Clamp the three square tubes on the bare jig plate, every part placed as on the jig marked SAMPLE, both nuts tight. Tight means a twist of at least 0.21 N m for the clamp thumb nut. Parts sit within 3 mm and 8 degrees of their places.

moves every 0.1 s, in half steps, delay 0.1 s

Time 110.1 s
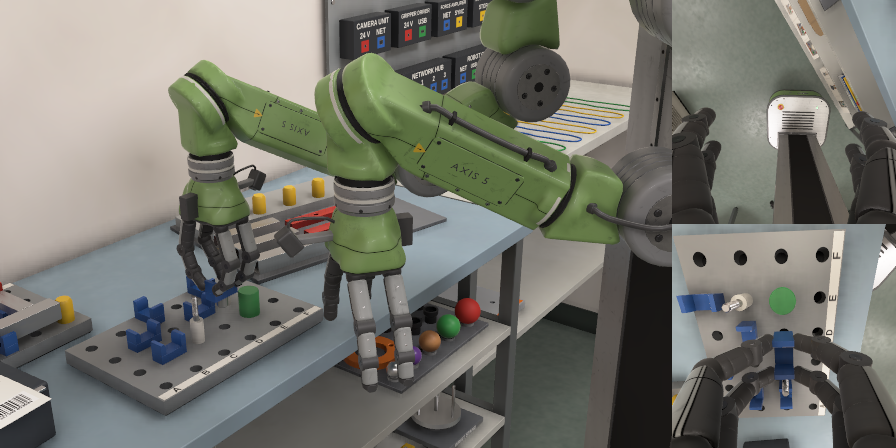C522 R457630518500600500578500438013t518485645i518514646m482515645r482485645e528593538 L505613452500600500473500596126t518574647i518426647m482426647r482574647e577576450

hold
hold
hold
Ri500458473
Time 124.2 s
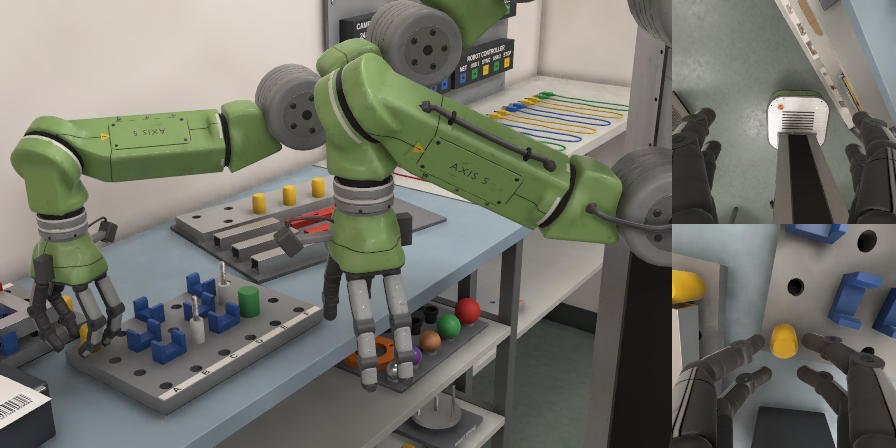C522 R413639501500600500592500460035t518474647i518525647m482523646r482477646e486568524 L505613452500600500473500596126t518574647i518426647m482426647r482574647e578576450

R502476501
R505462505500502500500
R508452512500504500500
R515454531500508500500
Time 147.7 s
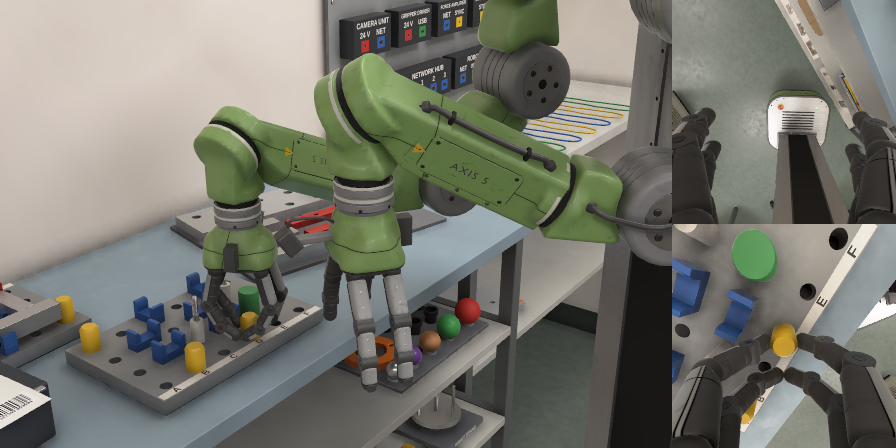C522 R466639507500600500599500485020t518482647i518518647m482508644r482491644e534597537 L505613452500600500473500596126t518574647i518426647m482426647r482574647e577576450

Rt500502499i500497499m500501500r500499500
Rt500501500i500499500m500497499r500503499
Rt500499500i500501500m500498499r500502499
Rt500498500i500501500m500500499r500500499
Rt500498500i500502500
Rt500497500i500503500m500503500r500497500
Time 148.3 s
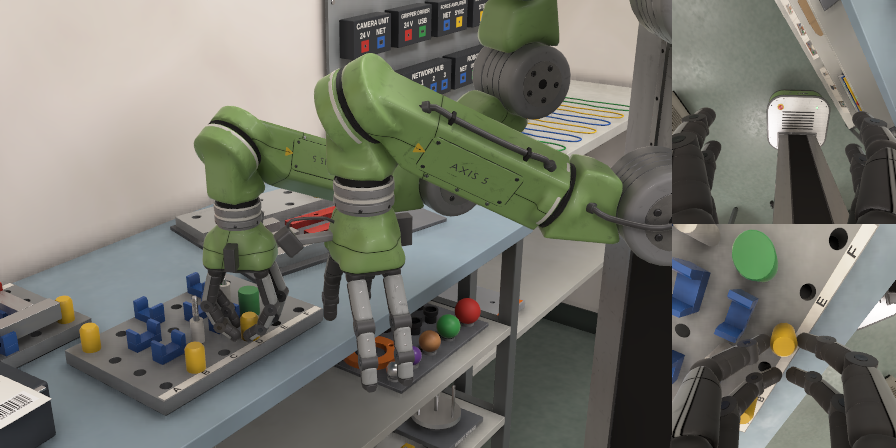C522 R466639507500600500599500485025t518479647i518521647m482510644r482489644e535597537 L505613452500600500473500596126t518574647i518426647m482426647r482574647e577576450

Rt500494500i500507500m500512502r500489502
Rt500495499i500504499m500513502r500488502
Rt500497499m500512502r500489502
hold
hold
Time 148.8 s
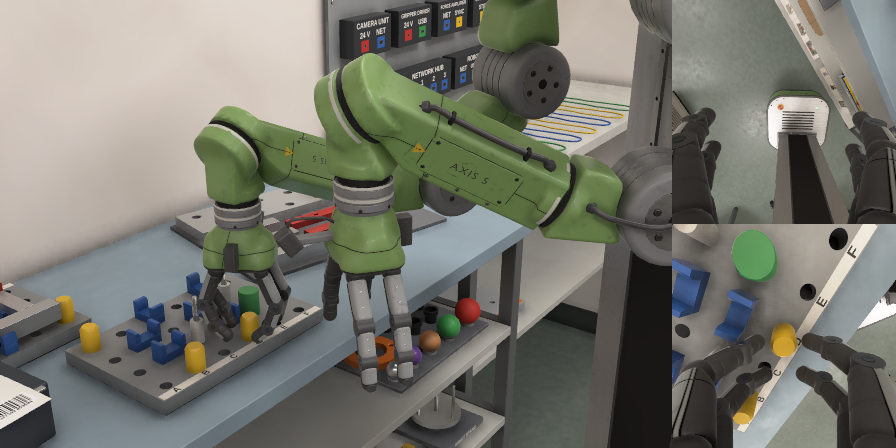C522 R466639507500600500599500485035t518474646i518525646m482522646r482477646e535597537 L505613452500600500473500596126t518574647i518426647m482426647r482574647e577576450

hold
R502492499r500499500
R502478499m500501500
R502464508500502500500
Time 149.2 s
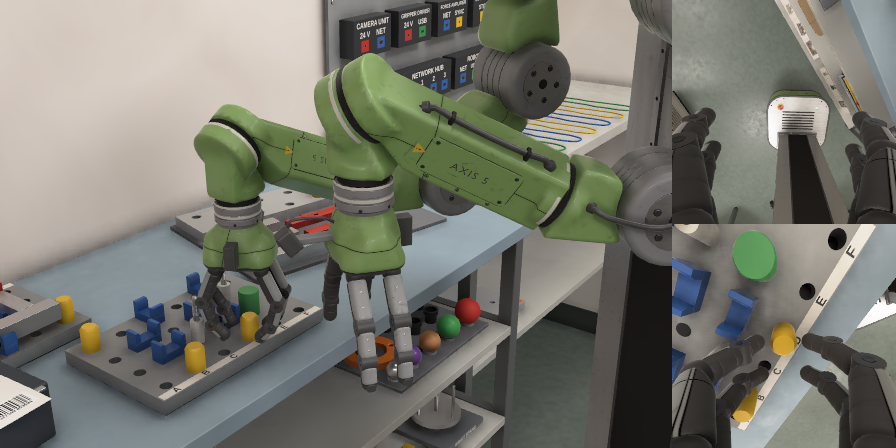C522 R466637507500600500599500485035t518474646i518525646m482524646r482475646e534596536 L505613452500600500473500596126t518574647i518426647m482426647r482574647e577576450

R505456517500508500500
R507462540500520500500
R510476566500534500500
R511488588502544499500
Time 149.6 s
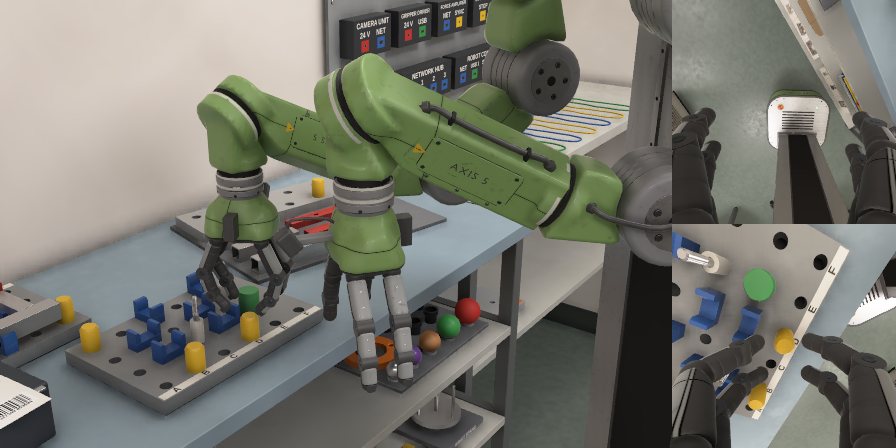C522 R467629515499600500596500471035t518474646i518525646m482525646r482475646e536593539 L505613452500600500473500596126t518574647i518426647m482426647r482574647e577576450

R513494602502552499500
R515498610500556500500
R517500616501560498500
R515500616501560498500
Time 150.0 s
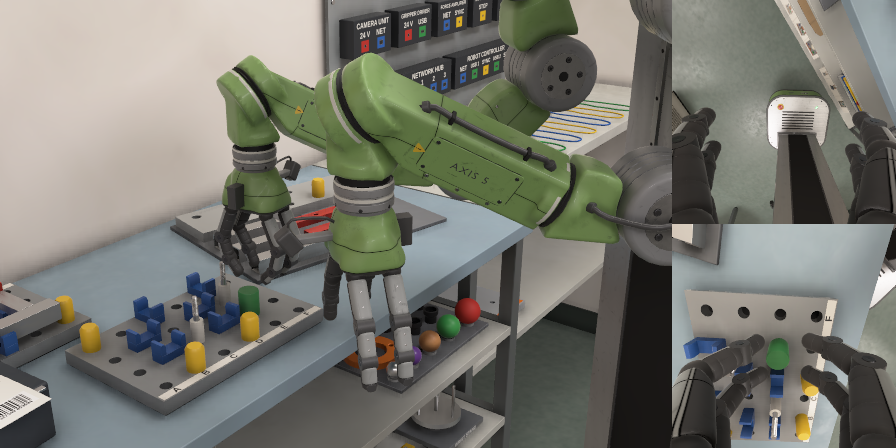C522 R470628538500600499576500435035t518474646i518525646m482525646r482475646e542593544 L505613452500600500473500596126t518574647i518426647m482426647r482574647e577576450

R515500616502560499500
R517502618502560499500
R517500618502560499500
R515500616502560499500
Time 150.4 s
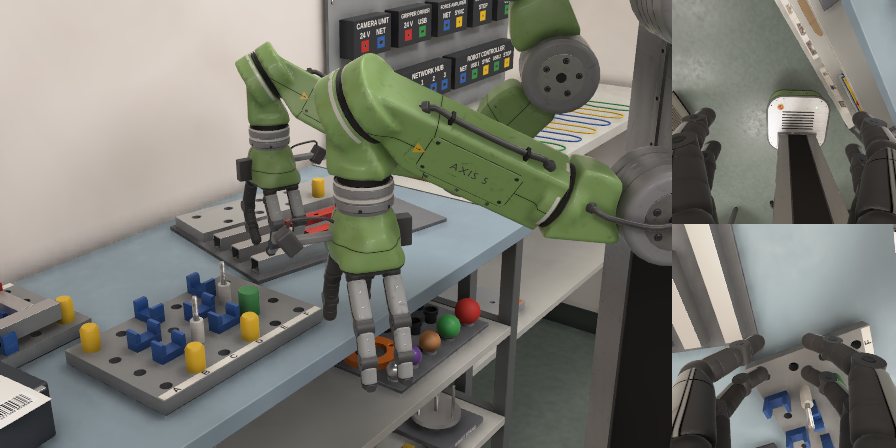C522 R474628563500600499541499409035t518474646i518525646m482525646r482475646e544594548 L505613452500600500473500596126t518574647i518426647m482426647r482574647e577576450

R515500618502560499500
R515500618504560499500
R517500618504562499500
R517500616502560499500
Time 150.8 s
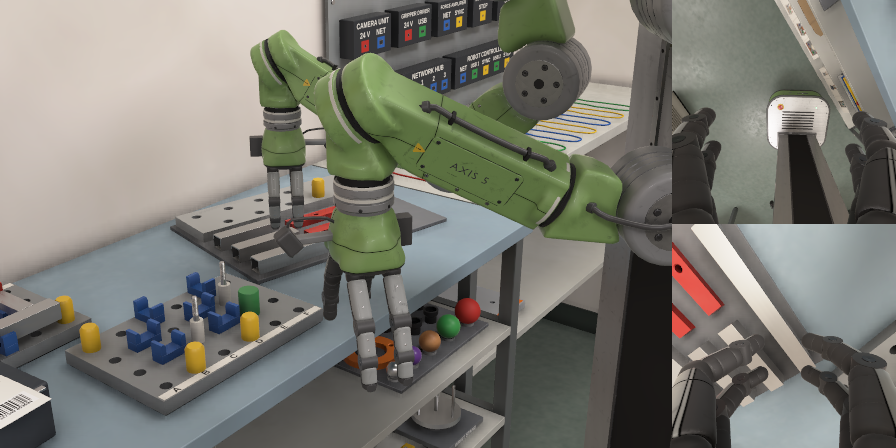C522 R477629588500600500498500400035t518474646i518525646m482525646r482475646e540594554 L505613452500600500473500596126t518574647i518426647m482426647r482574647e577576450

R515498618502560499500
R515498618502560499500
R517498618502560499500
R517498616502560499500
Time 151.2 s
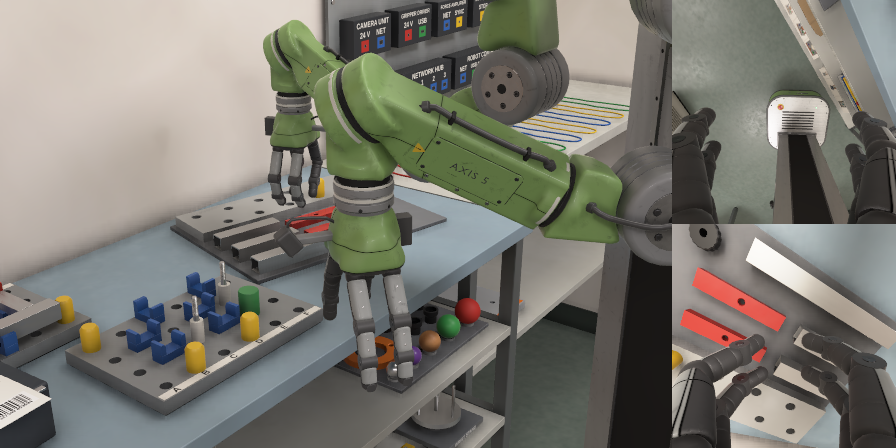C522 R480629613500600499455499411035t518474646i518525646m482525646r482475646e534594565 L505613452500600500473500596126t518574647i518426647m482426647r482574647e577576450

R516498614502560499500
R515498610502556499500
R514496604502552499500
R513496594504548501500
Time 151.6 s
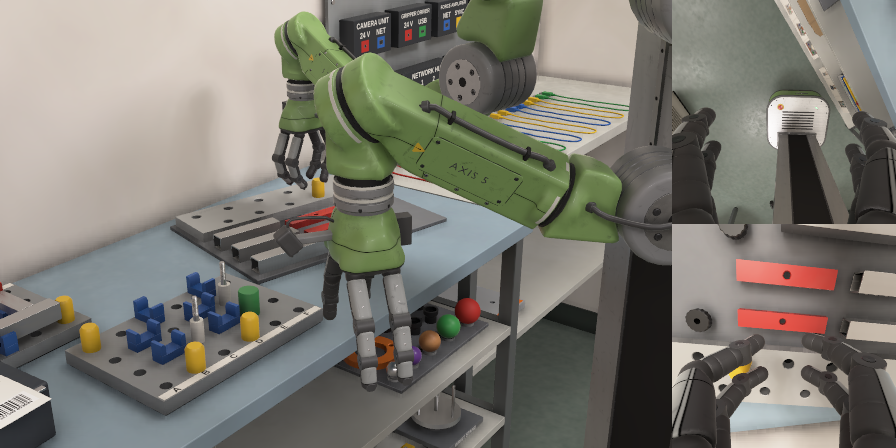C522 R483629637501600498422499437035t518474646i518525646m482525646r482475646e528592580 L505613452500600500473500596126t518574647i518426647m482426647r482574647e577576450

R512498582504544501500
R510504566502536501500
R508514545502524501500
R506514523502514499500
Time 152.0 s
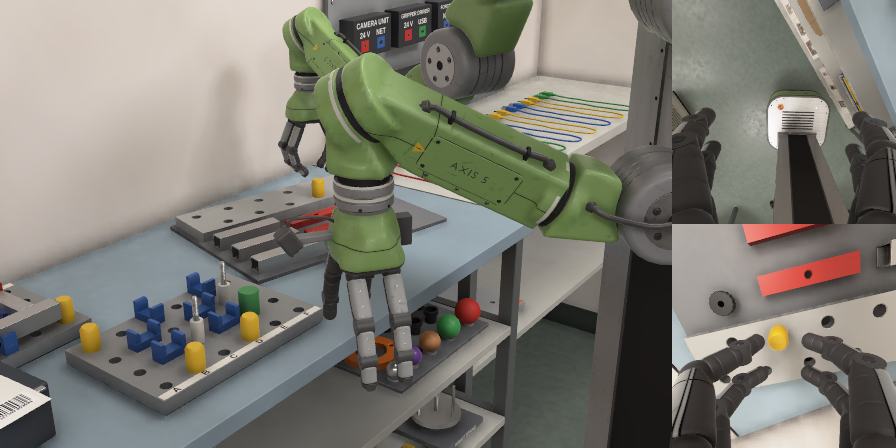C522 R485631651500600499409500459035t518474646i518525646m482525646r482475646e526589589 L505613452500600500473500596126t518574647i518426647m482426647r482574647e577576450

R502506508
hold
hold
hold
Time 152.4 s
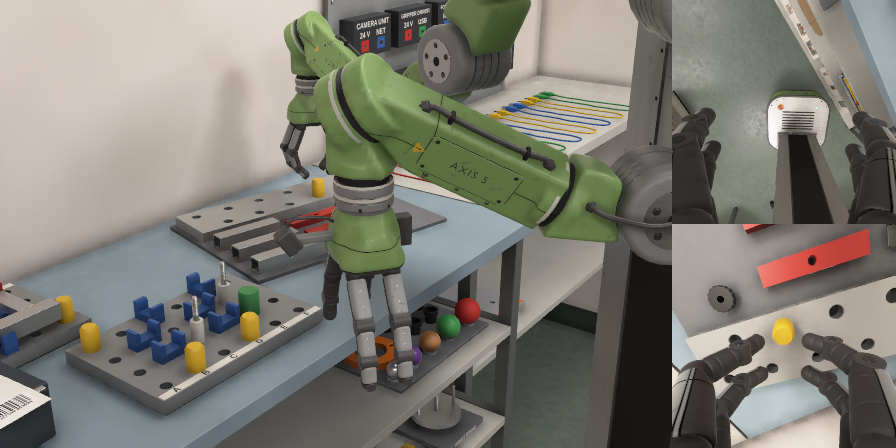C522 R485632652501600500408501461035t518474646i518525646m482525646r482475646e526589590 L505613452500600500473500596126t518574647i518426647m482426647r482574647e577576450

R502498499
R502500499
R502508499501500502500
R502516499
R504520499501500502500
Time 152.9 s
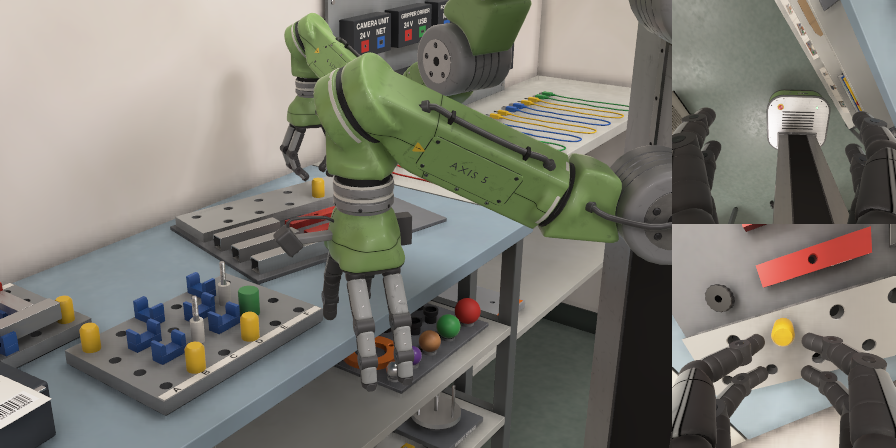C522 R485634652500600500408500461035t518474646i518525646m482525646r482475646e526589590 L505613452500600500473500596126t518574647i518426647m482426647r482574647e577576450

R504522499
R503520497
R501512498
hold
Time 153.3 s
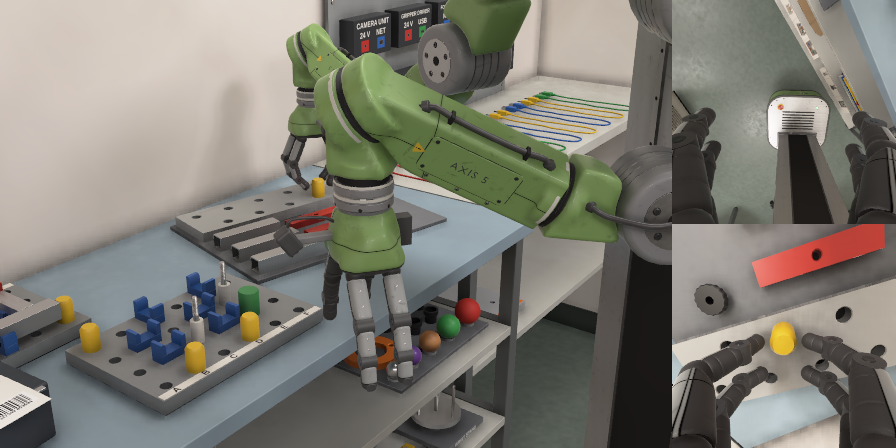C522 R485638652500600500408500461035t518474646i518525646m482525646r482475646e527590589 L505613452500600500473500596126t518574647i518426647m482426647r482574647e577576450

R502500499
hold
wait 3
R503496497
hold
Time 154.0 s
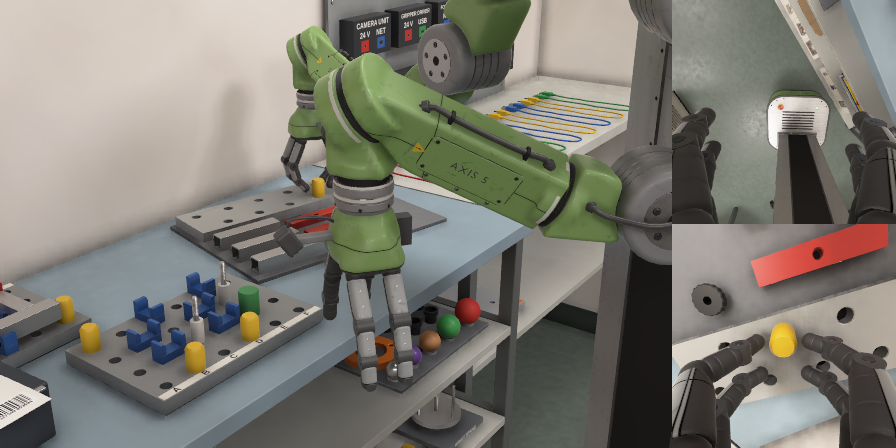C522 R485638652500600500408500461035t518474646i518525646m482525646r482475646e527591589 L505613452500600500473500596126t518574647i518426647m482426647r482574647e577576450

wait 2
Rt500504500i500496500m500496500r500504500
hold
Rt500504500r500504500
Rt500504500i500496500m500496500r500504500
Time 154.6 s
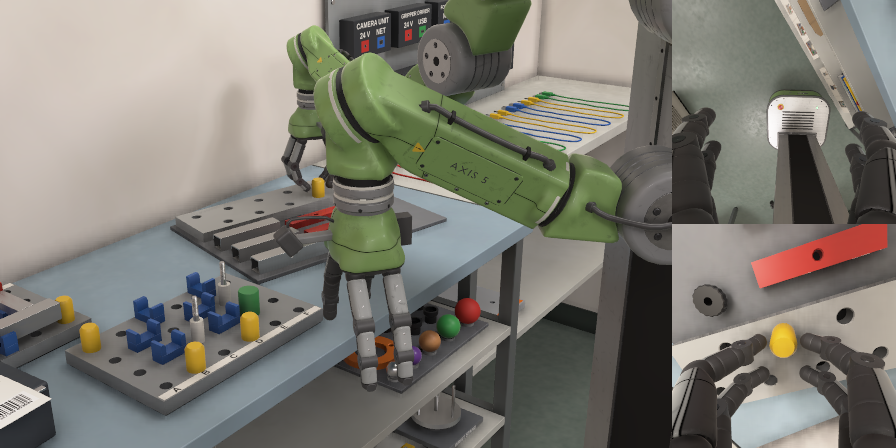C522 R486638652500600500408500461028t518478646i518522646m482522646r482478646e527591589 L505613452500600500473500596126t518574647i518426647m482426647r482574647e577576450

Rt500504500i500496500m500496500r500504500
Rt500504500i500496500r500504500
Rt500501500i500499500m500499500r500501500
Rt500512495i500482493m500484493r500517493
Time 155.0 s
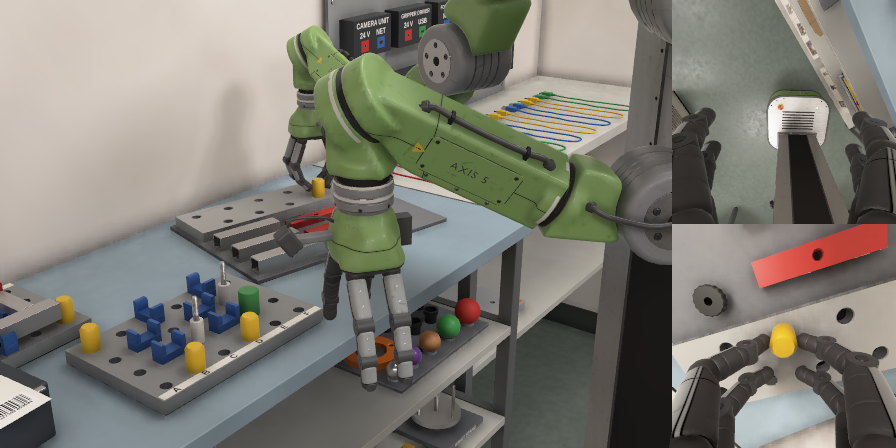C522 R486638652500600500408500461022t518481647i518519647m482518646r482482646e527591589 L505613452500600500473500596126t518574647i518426647m482426647r482574647e577576450

Rt500524488i500466482m500468483r500532483
Rt500530483i500459474m500462476r500538475
R501488498t500528485i500461477m500475485r500525484
R501472498t500527486i500462478m500476486r500524485
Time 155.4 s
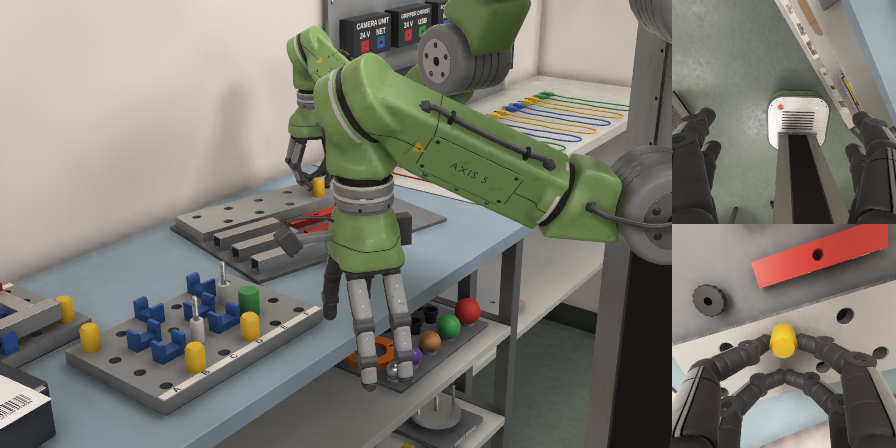C522 R486638652500600500408500461018t518483645i518517645m482505640r482495641e527590589 L505613452500600500473500596126t518574647i518426647m482426647r482574647e577576450

R501458496t500526487i500463479m500478487r500522487
R499450490t500525488i500464481m500479488r500521488
R491458467500494500500t500524489i500465482m500480489
R480478433500490500500i500466482r500520489
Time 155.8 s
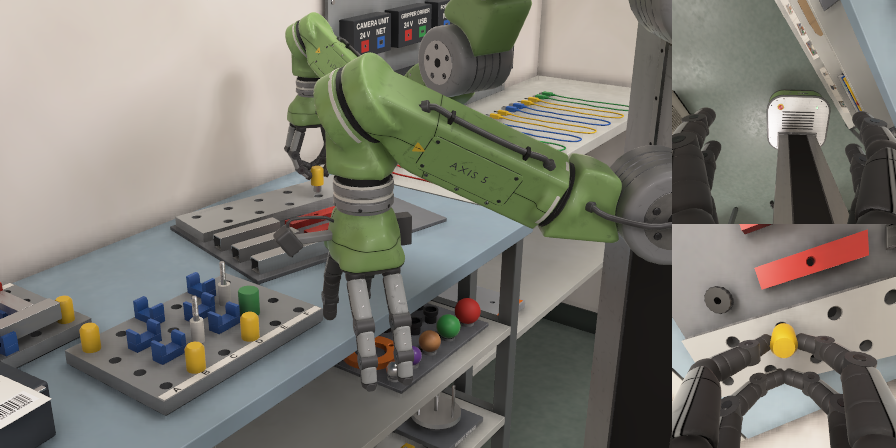C522 R485629651499600500408499461018t518483645i518517646m482505641r482495641e526589588 L505613452500600500473500596126t518574647i518426647m482426647r482574647e577576450

R469494407500486500500t500523490i500467483m500481490
R462500392499484498500t500522490i500468484m500482491r500518490
R461500386499482498500t500520491i500470486m500485492r500516492
R460498382498482501500t500518492i500473487m500487493r500513493
